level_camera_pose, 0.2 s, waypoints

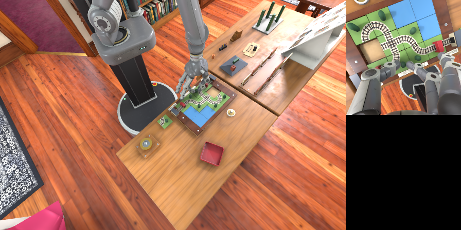R 61 707 509, 2 96 -29, -94 -8 -32, 13, tips 0 -19 176, 30 96 176, 0 17 178, -30 100 175. Base. Camera 753, -8 89 45, 100 9 0
R515677377502596471406492468013t500500500i500500500m500500500r500500500 B500500500

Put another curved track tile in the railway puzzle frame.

R515675377502596471406492468022t500494500i500507496m500506500r500506497
